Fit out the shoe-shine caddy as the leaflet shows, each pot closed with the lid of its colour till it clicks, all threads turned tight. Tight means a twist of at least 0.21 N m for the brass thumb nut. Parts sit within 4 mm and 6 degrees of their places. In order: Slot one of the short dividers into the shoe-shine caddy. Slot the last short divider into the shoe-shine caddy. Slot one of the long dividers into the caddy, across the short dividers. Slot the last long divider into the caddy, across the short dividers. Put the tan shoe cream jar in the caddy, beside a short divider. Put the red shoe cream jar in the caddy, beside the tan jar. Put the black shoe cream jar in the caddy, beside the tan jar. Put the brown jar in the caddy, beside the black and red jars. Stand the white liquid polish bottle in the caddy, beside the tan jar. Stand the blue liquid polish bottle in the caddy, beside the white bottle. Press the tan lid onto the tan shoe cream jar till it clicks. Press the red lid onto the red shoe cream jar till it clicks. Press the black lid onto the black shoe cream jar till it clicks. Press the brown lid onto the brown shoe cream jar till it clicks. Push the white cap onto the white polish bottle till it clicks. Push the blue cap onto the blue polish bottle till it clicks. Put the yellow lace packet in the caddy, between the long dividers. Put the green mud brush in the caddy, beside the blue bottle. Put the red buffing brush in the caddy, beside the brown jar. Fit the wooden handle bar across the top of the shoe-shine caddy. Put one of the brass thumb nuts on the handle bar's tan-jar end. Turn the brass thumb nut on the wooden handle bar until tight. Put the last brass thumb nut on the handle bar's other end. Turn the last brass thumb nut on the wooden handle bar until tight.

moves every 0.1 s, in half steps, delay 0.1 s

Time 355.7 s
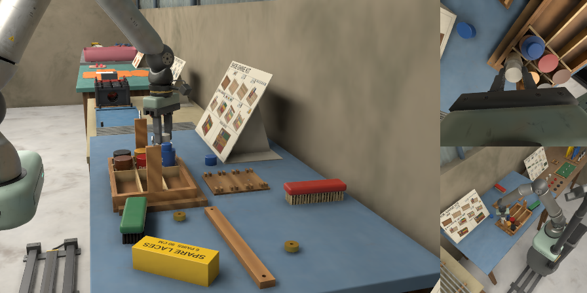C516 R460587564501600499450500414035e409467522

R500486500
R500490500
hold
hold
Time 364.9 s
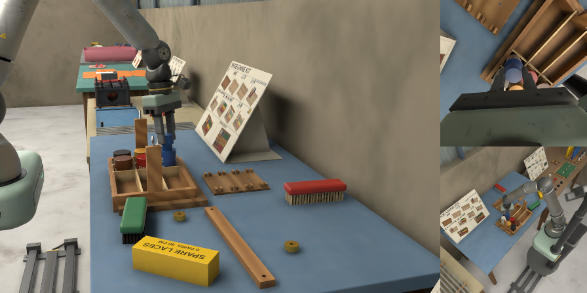C516 R464584549507600495450499414035e405463516

R500502500505500506500
R500502500502500503500
R500508500
R498514501
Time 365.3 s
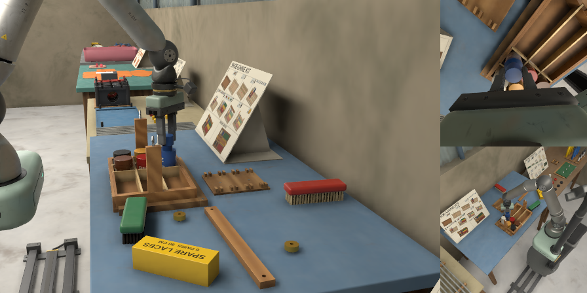C516 R465584549500600500450500414035e408464514

R498516501
R498516501
R498514501
R500512500
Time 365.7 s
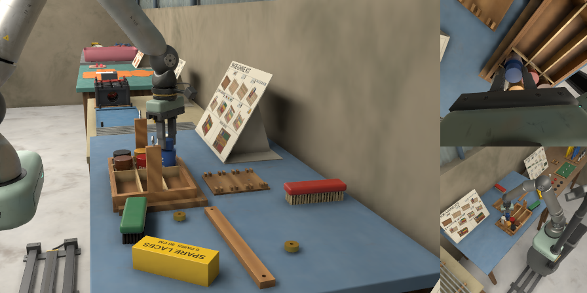C516 R464588549500600500450500414035e410465515

R499516498
R499518498
hold
R498514501
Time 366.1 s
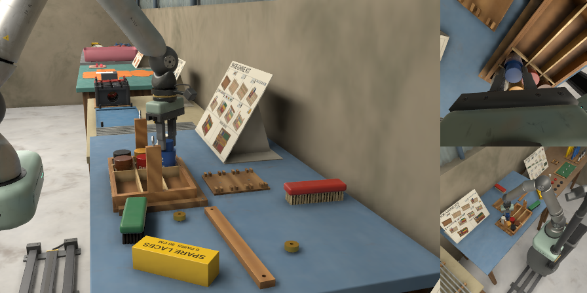C516 R464588549501600500450500414035e410465515

R498504501
R498492501
R497482500
R499478498
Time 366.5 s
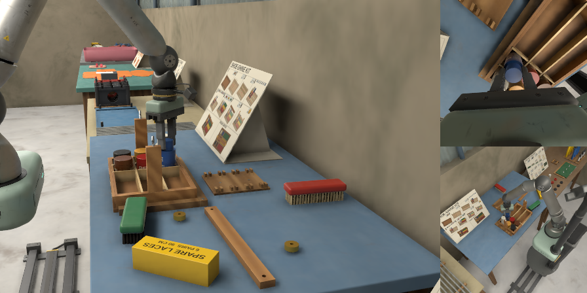C516 R464587549500600500450500414035e410465515

R502486499
R503492500
hold
hold
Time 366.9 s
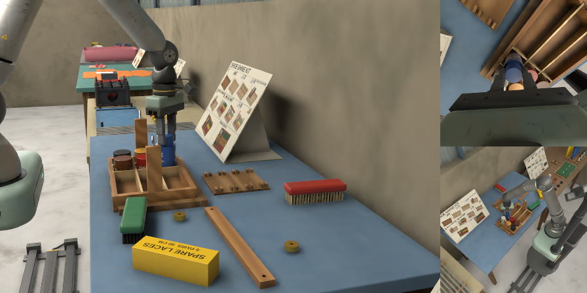C516 R464584549500600500450500414035e408464514

R500498500
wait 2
R500508500
R500516500
R500516500
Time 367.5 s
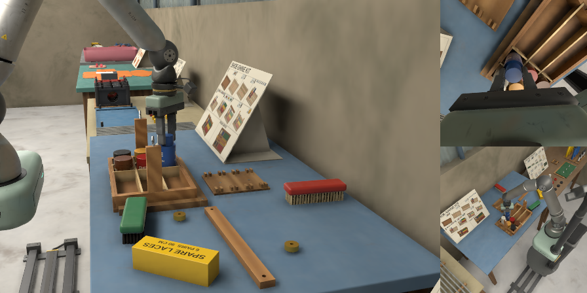C516 R464585549500600500450500414035e408464514

R500512500
R500510500
R500506500
hold
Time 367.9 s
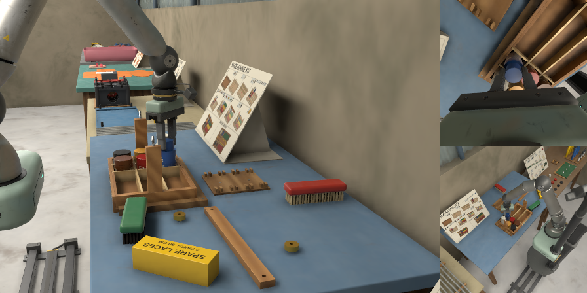C516 R464588549500600500450500414035e410465515

hold
R498502501500500500510
R498502501500500500507
R500502500
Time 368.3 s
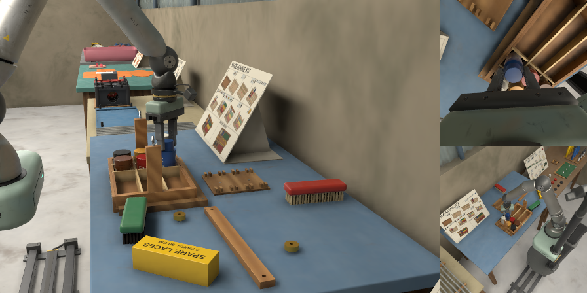C516 R464588549500600500450500414045e410465515

hold
R500486500
R500460500
R500432500
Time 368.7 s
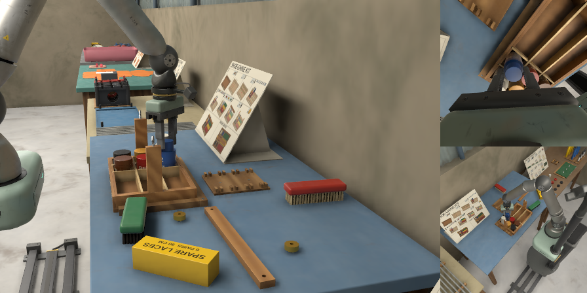C516 R464586549500600500450500414042e410465515

R500410500
R501400492
R503400478498498501500
R506420454498498501521
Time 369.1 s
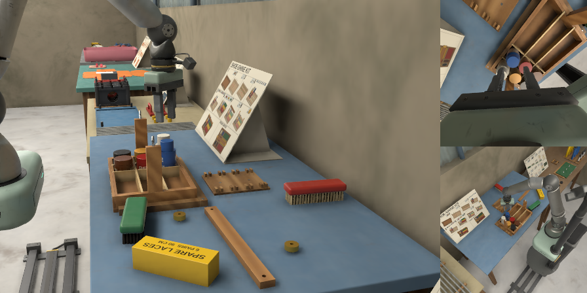C516 R464566548501600500450500414042e400459509

R507452425
R511482404500498500500
R512506399
R512518399500496500500
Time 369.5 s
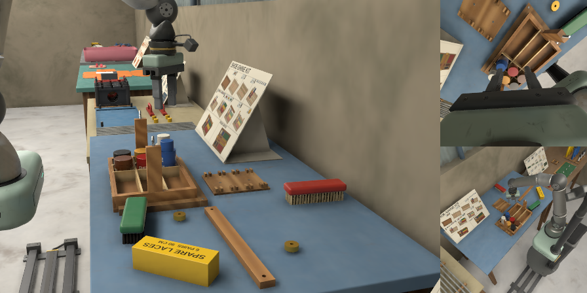C516 R466557530501600500451500413061e392456501

R511520397
R511520397498498501500
R512520399498498501500
R512520399500498500500
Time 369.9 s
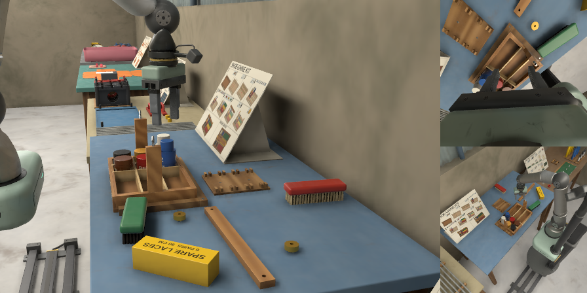C516 R469561508500600500453500412063e392455497

R511520397500498500500
R511520397500496500500
R512522399
R512520399499498498500
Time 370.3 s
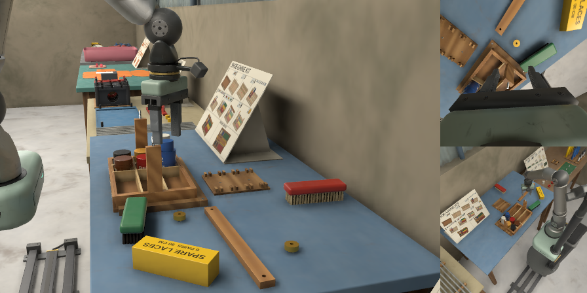C516 R472566485500600500455500410063e396456493

R511520400499498498500
R511520397498498501500
R511520397498496501500
R512520399
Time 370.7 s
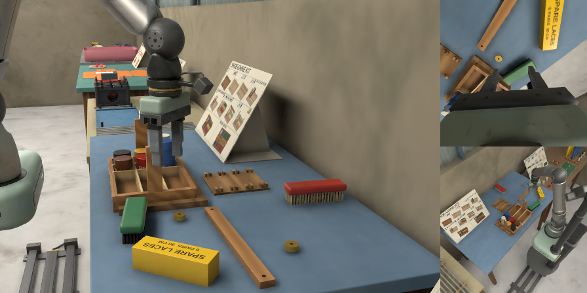C516 R474571462500600500457500410063e404459488

R511520397499498498500
R511526400
R511534404500498500500
R509550421
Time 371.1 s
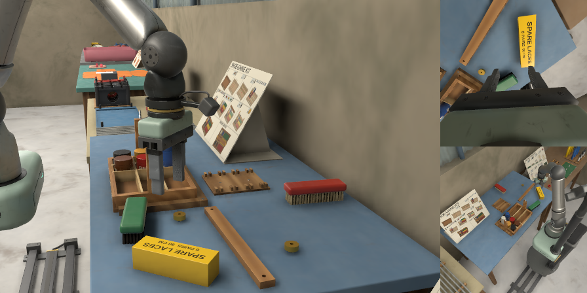C516 R477576440500600500459500409063e413463480

R507570445500498500500
R503568470499498498500
R502552489
R500532500
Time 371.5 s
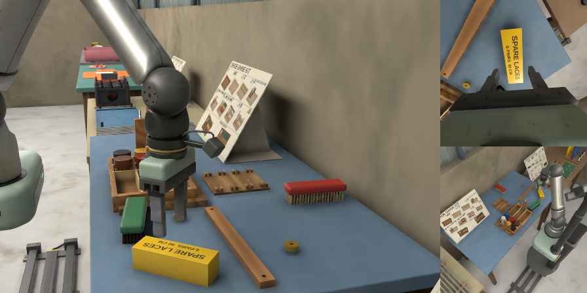C516 R478590429500600500460500408063e423471471

R501518502
R500508500
hold
hold
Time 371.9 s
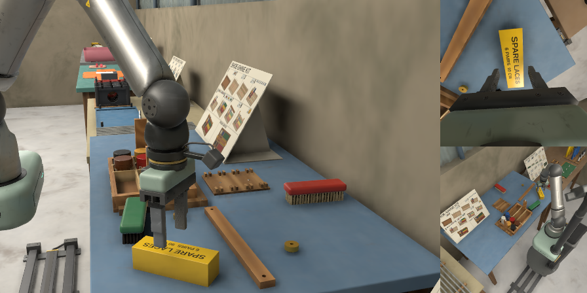C516 R478593429500600500460500408063e425473470

hold
R500518500
R500534500
R502536499
R500524500
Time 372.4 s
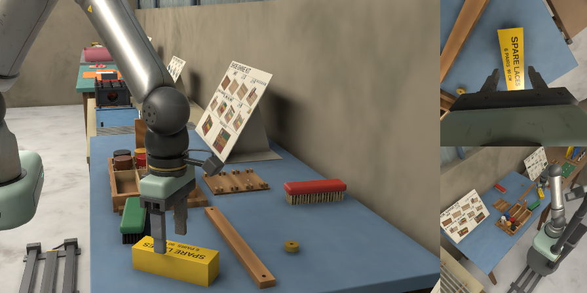C516 R478597429500600500460500408063e427475469

R500516500
R500510500
hold
hold
